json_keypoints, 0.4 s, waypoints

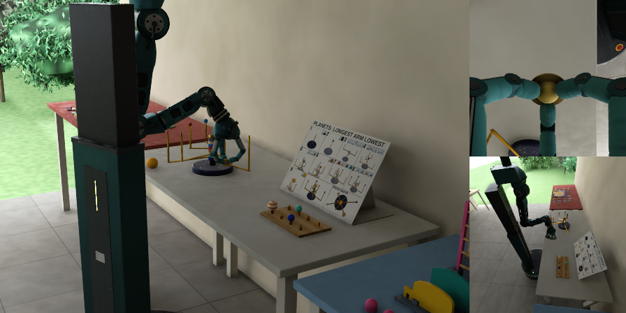R 270 -157 162, 0 -1 -100, -47 88 -1, 20, tips 0 -19 136, 16 9 137, -15 9 137. Base. Camera -1252 -1479 769, 73 62 -28, 65 -76 0
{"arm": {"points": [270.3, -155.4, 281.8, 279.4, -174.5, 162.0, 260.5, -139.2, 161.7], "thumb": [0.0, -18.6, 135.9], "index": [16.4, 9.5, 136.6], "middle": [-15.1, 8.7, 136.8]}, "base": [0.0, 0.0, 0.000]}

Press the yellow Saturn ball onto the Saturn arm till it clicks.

{"arm": {"points": [310.8, -43.6, 317.9, 320.9, -51.0, 197.9, 300.8, -36.0, 197.9], "thumb": [0.0, -16.9, 134.7], "index": [12.4, 5.5, 134.6], "middle": [-11.1, 4.7, 133.8]}}
